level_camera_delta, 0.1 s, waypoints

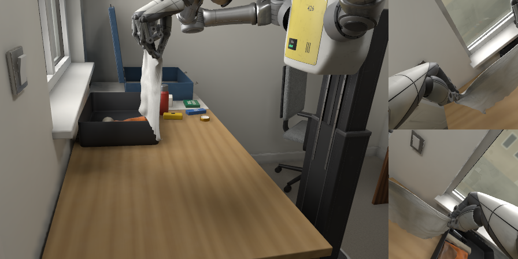R -158 126 1102, 0 100 -1, -96 0 -29, 0, tips 18 50 134, 30 57 137, 7 52 135, -11 46 60. L -97 122 867, 0 100 -1, 98 0 19, 0, tips 17 -44 135, 21 -54 136, 7 -48 134, -11 -46 60. Base. Camera 551, 2 36 93, 100 -5 0

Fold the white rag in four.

R498497501500500500500t503528486i491482492m499488493r500499500 L499501501500496501500t504469486i500517493m498511493r500500500
